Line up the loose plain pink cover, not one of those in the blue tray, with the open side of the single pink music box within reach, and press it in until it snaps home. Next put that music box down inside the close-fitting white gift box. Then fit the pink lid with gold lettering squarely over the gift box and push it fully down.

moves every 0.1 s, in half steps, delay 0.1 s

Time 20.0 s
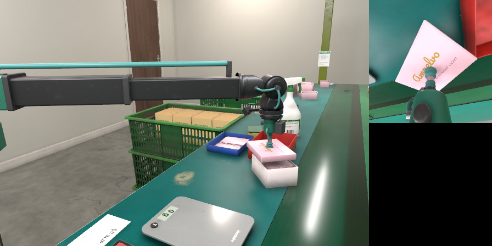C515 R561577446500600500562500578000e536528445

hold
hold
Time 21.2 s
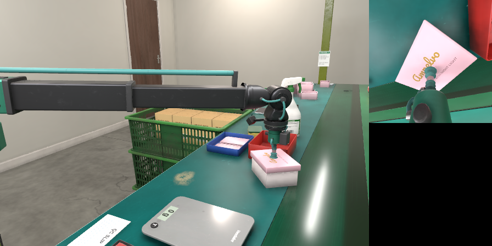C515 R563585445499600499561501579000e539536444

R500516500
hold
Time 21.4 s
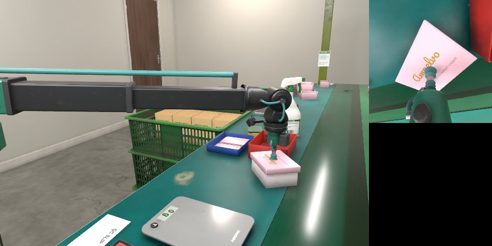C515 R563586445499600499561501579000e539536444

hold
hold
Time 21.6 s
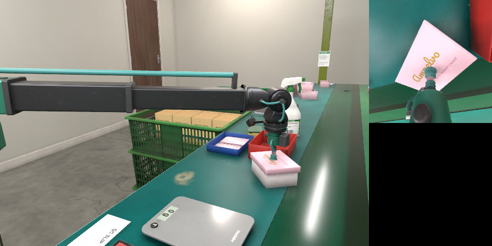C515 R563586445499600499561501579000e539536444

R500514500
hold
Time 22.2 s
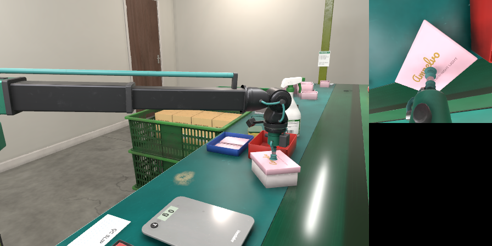C515 R563586445499600499561501579000e539536444

hold
hold
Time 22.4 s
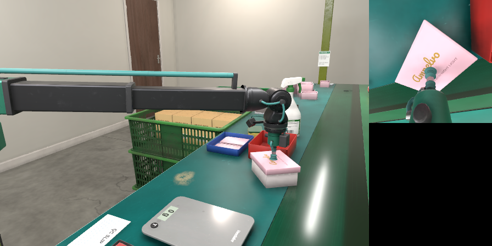C515 R563586445499600499561502579000e539536444

hold
hold
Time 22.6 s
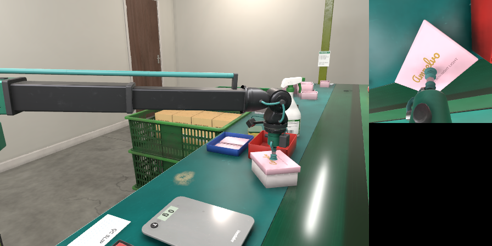C515 R563587445499600499561502579040e539537444

hold
R500500500
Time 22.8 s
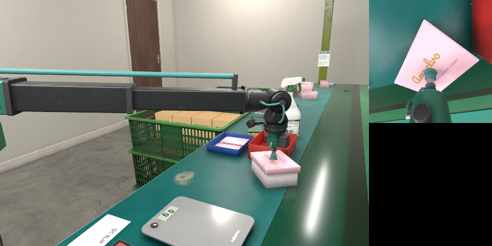C515 R563587445499600499561502579040e539537444

R500484500
R500468500501500494500
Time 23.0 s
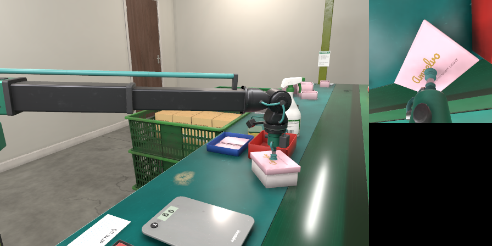C515 R563587445499600499561502579040e539537444

R497454499501500484500
R493446500501500473500
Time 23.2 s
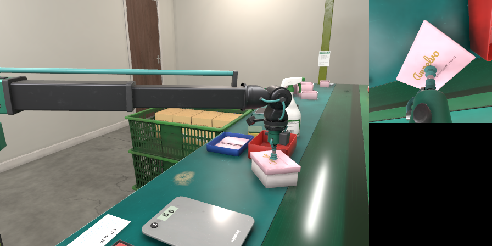C515 R563583445500600499561501579040e538534444

R488444501502500467500
R483448500502500464500
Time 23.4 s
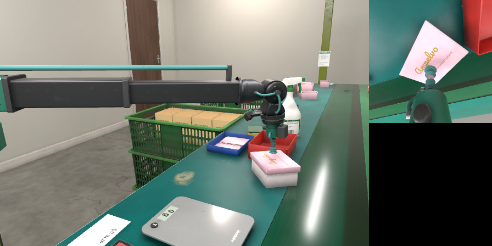C515 R562576445513599500561493579040e529526444

R479452497501500463500
R473452496501500463500
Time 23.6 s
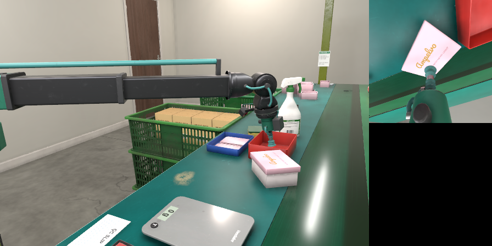C515 R560571445526597501559484579040e520523443

R470456499501500463500
R466460499501500463500
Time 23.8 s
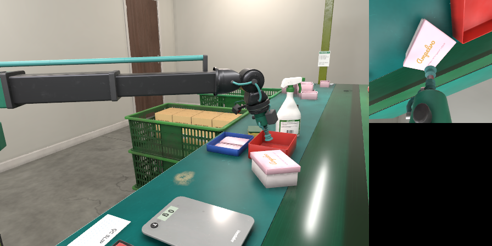C515 R557566445538592501557475579040e511521443

R463462499501500463500
R462462497501500463500
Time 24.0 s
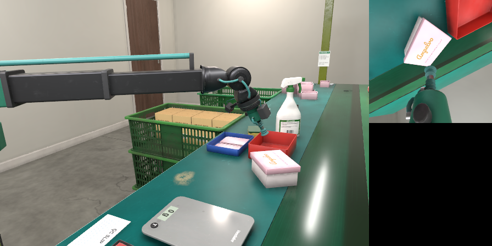C515 R553562445551586502553468578040e502520442

R459464497502500464500
R460466498502500464500
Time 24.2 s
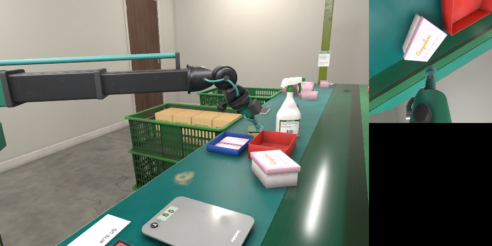C515 R550559444559580502549462578040e497520442

R460466498503500462500
R462466497501500463500
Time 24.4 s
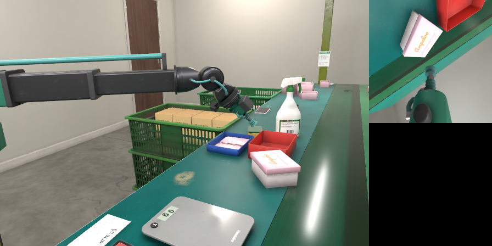C515 R546555444569572503544455578040e488520441

R463466496502500467500
R470472499502500474500
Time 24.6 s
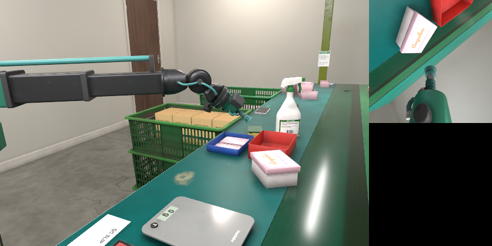C515 R541550444580559503536448578040e475521440

R486486500500500486500
hold
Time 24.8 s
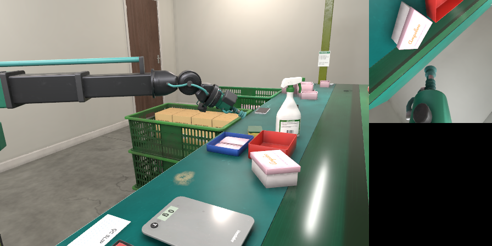C515 R538548443584554504532445577040e473522440

hold
R500500500
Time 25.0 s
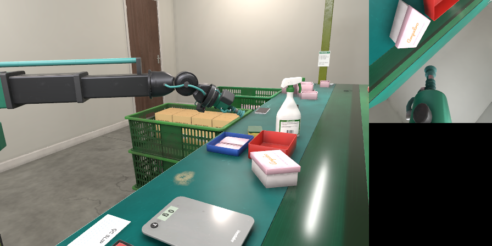C515 R538548444585552503531445577040e472522440

hold
hold
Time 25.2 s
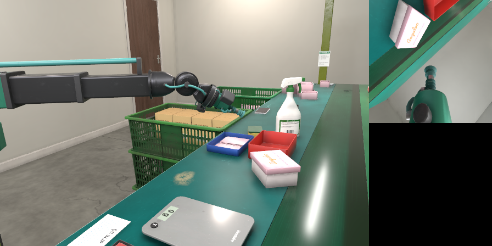C515 R538548444585552503531445577040e472522440

hold
hold
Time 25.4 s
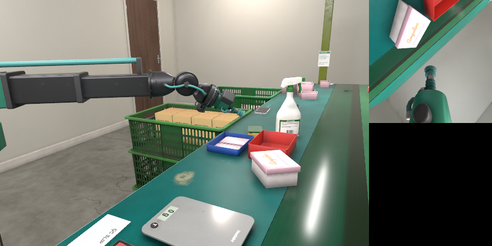C515 R538548444585552503531445577040e472522440

hold
hold
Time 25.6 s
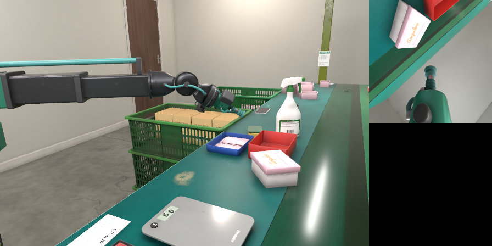C515 R538548444585552503531445577040e472522440

hold
